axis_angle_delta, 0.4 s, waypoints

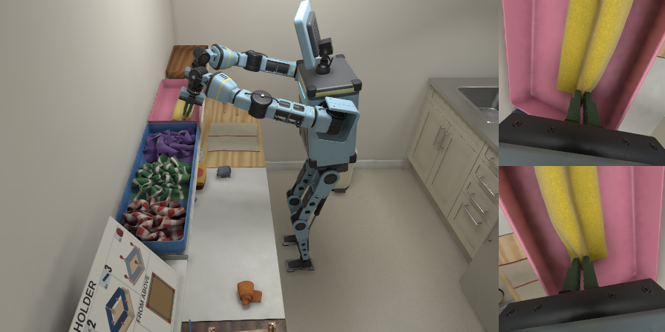R 671 -145 448, 33 1 -94, 94 -2 33, 8. L 674 86 450, 35 0 -94, -94 0 -35, 7. Base. Camera 464 1637 1348, -5 -78 -62, -100 5 2

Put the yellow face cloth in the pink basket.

right position: 0.8 0.0 -0.4; rotation: 0.99 -0.09 -0.09 0.4; gripper: 0.7
left position: 1.0 -0.1 -0.4; rotation: -0.15 -0.99 0.04 1.0; gripper: 0.7
base: 0.0 0.0 0.0
